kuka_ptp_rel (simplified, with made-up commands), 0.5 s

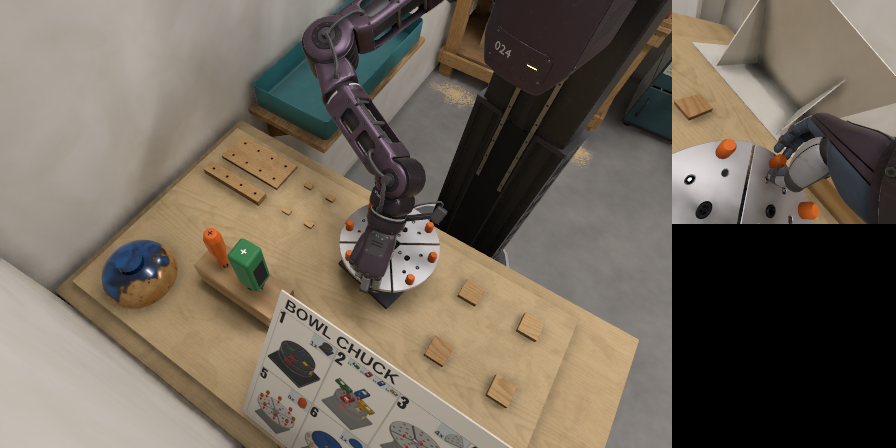R joints 72 16 -97 94 37 -61 68, 510 78 127, 0 0 -100, 91 42 0, 20, tips 12 21 105, 20 54 105, 5 53 105, -9 35 49, -18 34 45. Torso joints 801. Base. Camera 782 265 854, -35 -38 -86, -75 66 2

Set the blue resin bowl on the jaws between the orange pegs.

PTP_REL {A1 0.91, A2 0.27, A3 0.52, A4 1.19, A5 0.93, A6 -1.08, A7 -0.08}
GRIP(21.4)
SET_thumb({thumb_x -1.0, thumb_y -0.1, thumb_z 0.0})
SET_ring({ring_x 0.1, ring_y -0.9, ring_z 2.8})
SET_little({little_x 0.8, little_y 0.0, little_z 2.0})
